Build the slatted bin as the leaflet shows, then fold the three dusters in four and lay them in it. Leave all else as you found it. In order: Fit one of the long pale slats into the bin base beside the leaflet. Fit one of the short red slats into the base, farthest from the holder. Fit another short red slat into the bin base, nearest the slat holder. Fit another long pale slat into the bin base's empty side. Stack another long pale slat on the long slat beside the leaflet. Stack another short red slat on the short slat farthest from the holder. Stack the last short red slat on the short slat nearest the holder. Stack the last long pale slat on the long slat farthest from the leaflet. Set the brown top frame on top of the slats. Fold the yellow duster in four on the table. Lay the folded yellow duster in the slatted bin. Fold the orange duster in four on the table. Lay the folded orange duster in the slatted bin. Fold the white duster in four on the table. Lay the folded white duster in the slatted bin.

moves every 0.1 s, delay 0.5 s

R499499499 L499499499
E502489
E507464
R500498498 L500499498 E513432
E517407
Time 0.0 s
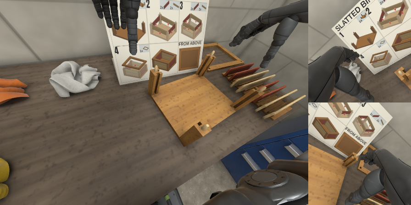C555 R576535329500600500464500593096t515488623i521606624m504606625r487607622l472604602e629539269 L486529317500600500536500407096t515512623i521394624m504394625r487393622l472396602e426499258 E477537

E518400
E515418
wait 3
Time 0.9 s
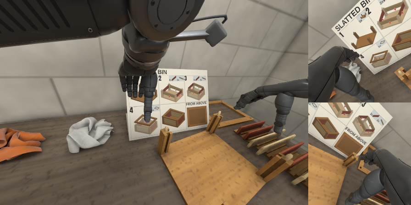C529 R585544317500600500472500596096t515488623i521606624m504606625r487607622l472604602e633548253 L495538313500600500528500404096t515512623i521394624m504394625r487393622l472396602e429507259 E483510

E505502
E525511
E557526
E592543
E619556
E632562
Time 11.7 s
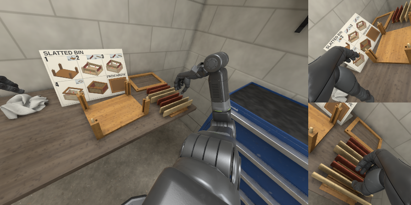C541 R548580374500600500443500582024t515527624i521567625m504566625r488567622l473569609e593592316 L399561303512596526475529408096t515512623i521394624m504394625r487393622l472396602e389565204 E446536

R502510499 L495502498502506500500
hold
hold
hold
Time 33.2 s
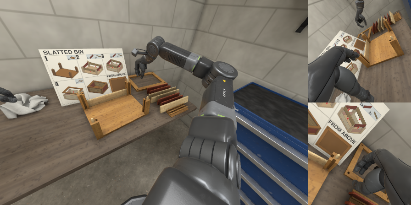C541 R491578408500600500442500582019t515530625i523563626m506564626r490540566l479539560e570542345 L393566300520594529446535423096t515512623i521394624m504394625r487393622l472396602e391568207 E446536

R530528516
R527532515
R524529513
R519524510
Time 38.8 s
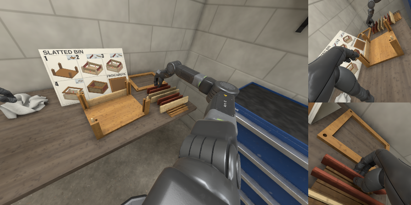C541 R520606424501600500445500583003t514537624i524554625m505554625r490542557l478541551e579557341 L393566300520594529446535423096t515512623i521394624m504394625r487393622l472396602e391568207 E446536

R500473498
R501485498
hold
hold
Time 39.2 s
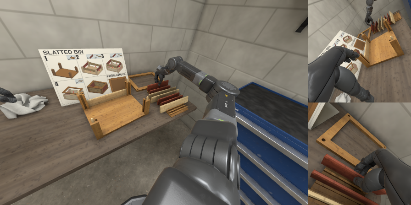C541 R520597424500600500445500583003t514537624i524554626m505555625r490543556l478542551e579555341 L393566300520594529446535423096t515512623i521394624m504394625r487393622l472396602e391568207 E446536

hold
R498488497
R496477495
R491463490501498500500
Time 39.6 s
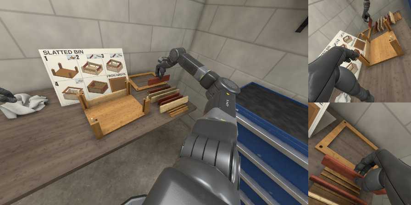C541 R520588424501600500445500583003t514537624i524554626m505555625r490543556l478542551e578554342 L393566300520594529446535423096t515512623i521394624m504394625r487393622l472396602e391568207 E446536

R487459484500495500500
R478468476500489500500
R470483469500484501500t505535482i495481491
R466496465499481500500
R466499465499481500500
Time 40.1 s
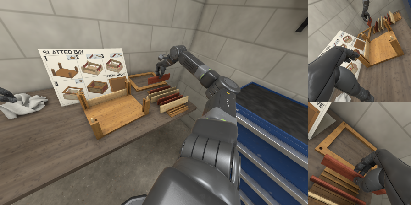C541 R519583423500600500445500583003t514537624i524554626m505555625r490543556l478542551e577551342 L393566300520594529446535423096t515512623i521394624m504394625r487393622l472396602e391568207 E446536

R466499464500481501500
R466498464500480501500e496498503
R466498464499480501500
R465499465499480500500
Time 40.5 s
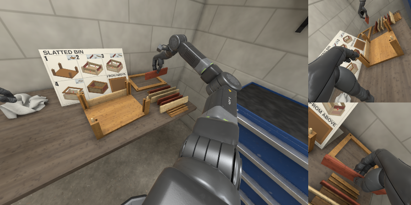C541 R509573414500600501432500573003t514537624i525554626m505555625r490543556l478542551e577549342 L393566300520594529446535423096t515512623i521394624m504394625r487393622l472396602e391568207 E446536

R465498465499481501500
R466498465500481501500
R467499465500481501500
R467499464500480501500t506535482i494480490
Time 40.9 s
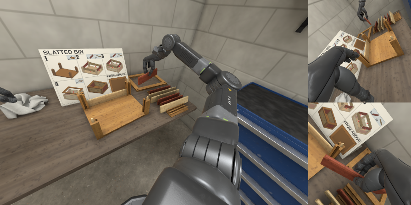C541 R496572400500600500415500552003t514537624i525554626m505555625r490543556l478542551e575547343 L393566300520594529446535423096t515512623i521394624m504394625r487393622l472396602e391568207 E446536

R466498465499480501500
R465498465499480501500e476486507
R466498465499481501500
R466499464500481501500
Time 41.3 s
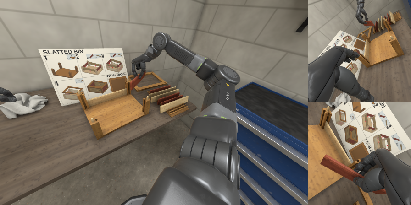C541 R482573387500600499404500528003t514537624i525554626m505555625r490543556l478542551e570541345 L393566300520594529446535423096t515512623i521394624m504394625r487393622l472396602e391567207 E446536

R466498464500481501500
R466498465500481501500
R466498466499481501500
R466498465499480501500
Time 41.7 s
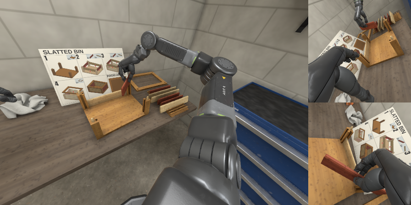C541 R468573374499600498400499501003t514537624i524554626m505555625r490543556l478542551e562535347 L393566300520594529446535423096t515512623i521394624m504394625r487393622l472396602e391567207 E446536

R466499465500480500500
R466499464500480500500
R466498464500481501500
R468499466499482501500
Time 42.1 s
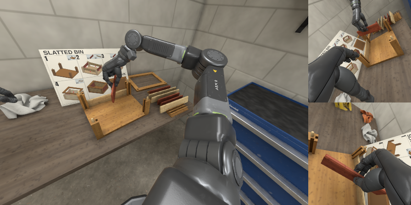C541 R454573360499600498403498475003t514537624i524554626m505555625r490543556l478542551e550530349 L393566300520594529446535423096t515512623i521394624m504394625r487393622l472396602e391568207 E446536

R477506475500487501500
R487514486500492500500
R495515494
R499511498
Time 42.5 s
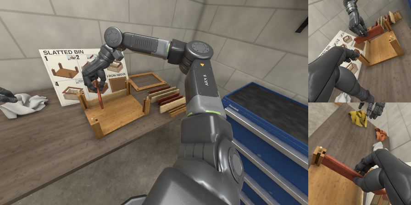C541 R441573347500600497414498449003t514537624i524554626m505555625r490543556l478542551e534526349 L393566300520594529446535423096t515512623i521394624m504394625r487393622l472396602e391568207 E446536

R501506499
hold
hold
hold
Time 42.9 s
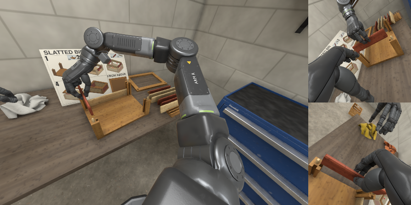C541 R432577339500600497423498436003t514537624i524554626m505555625r490543556l478542551e526527349 L393566300520594529446535423096t515512623i521394624m504394625r487393622l472396602e391568207 E446536

R501498499500500501500
R501499499
R502500499499500501500
R502502499499500501500
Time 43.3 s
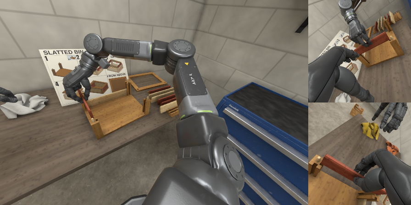C541 R432579338500600497423498436003t514537624i524554626m505555625r490543556l478542551e526528349 L393566300520594529446535423096t515512623i521394624m504394625r487393622l472396602e391568207 E446536

R501503499
R501504498i495479489m500484491
R500505498
R500505499
R500505499m499485492
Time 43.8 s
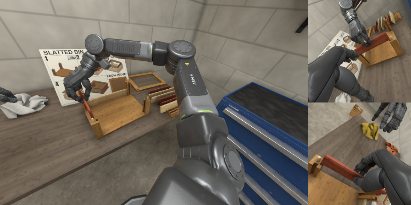C541 R433580339498600496423496436003t514537624i524554626m505555625r490543556l478542551e527529350 L393566300520594529446535423096t515512623i521394624m504394625r487393622l472396602e391568207 E446536

R501504499
R501504499
R500505499m501483491
R500505499
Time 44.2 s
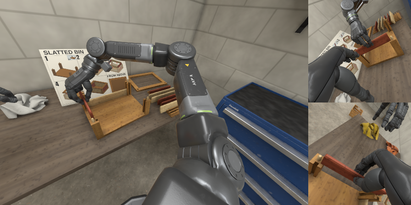C541 R432582338498600496423496436003t515537624i523554625m506554625r490543556l478542551e527530350 L393566300520594529446535423096t515512623i521394624m504394625r487393622l472396602e391568207 E446536

R500505499
R500505499
R500505499
R501505499
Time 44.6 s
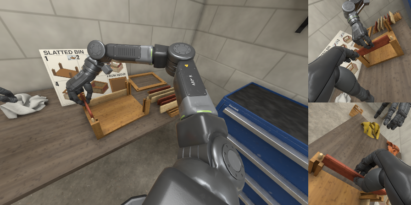C541 R433584338498600496423496436003t514537624i523554625m504554625r490543556l478542551e527531350 L393566300520594529446535423096t515512623i521394624m504394625r487393622l472396602e391568207 E446536

R501505499
R500505499
R500505499
R500504499
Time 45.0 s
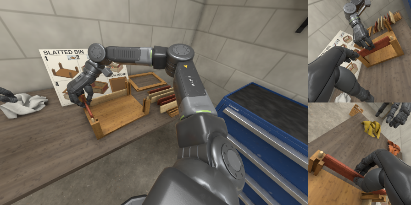C541 R432587338498600496423496436003t514537624i523554625m505554625r490543556l478542551e526532351 L393566300520594529446535423096t515512623i521394624m504394625r487393622l472396602e391568207 E446536

R501505499
R500505499
R500505499
R500505499
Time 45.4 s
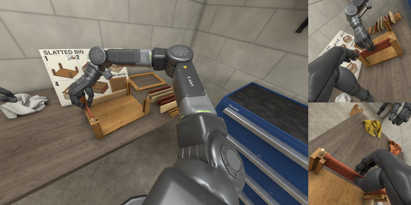C541 R432589338498600496423496436003t514537624i523554625m505554625r490543556l478542551e526533351 L393566300520594529446535423096t515512623i521394624m504394625r487393622l472396602e391568207 E446536

R501505499
R501505499
R500504499
R500505499
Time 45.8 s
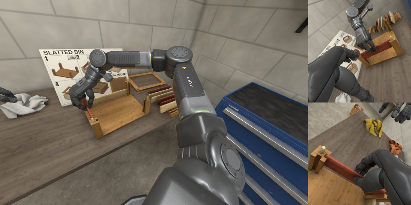C541 R432592338498600496423496436003t514537624i523554625m505554625r490543556l478542551e526534351 L393566300520594529446535423096t515512623i521394624m504394625r487393622l472396602e391568207 E446536

R500505499
R500505499
R500505499
R500505499
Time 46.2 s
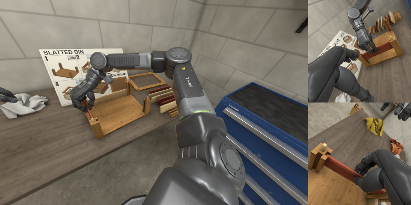C541 R433594338498600496423496436003t514537624i523554625m505554625r490543556l478542551e526535351 L393566300520594529446535423096t515512623i521394624m504394625r487393622l472396602e391568207 E446536

R501505499
R501504499
R500505499
R500505499
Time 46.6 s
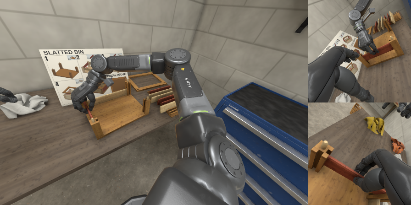C541 R432596338498600496423496436003t514537624i523554625m505554625r490543556l478542551e526535352 L393566300520594529446535423096t515512623i521394624m504394625r487393622l472396602e391568207 E446536

R500505499
R501505499
R500505499
R500505499
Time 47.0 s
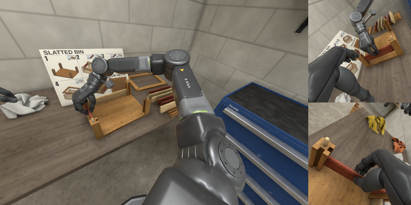C541 R432599338498600496423496436003t514537624i523554625m505554625r490543556l478542551e526537352 L393566300520594529446535423096t515512623i521394624m504394625r487393622l472396602e391568207 E446536

R500504498
R500504499
R500505499
R501505499
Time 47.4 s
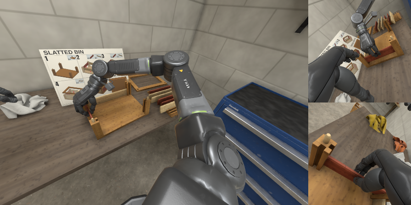C541 R433602338498600496423496436003t514537624i523554625m505554625r490543556l478542551e525538352 L393566300520594529446535423096t515512623i521394624m504394625r487393622l472396602e391568207 E446536

R501505499
R501503499
R500501499
hold
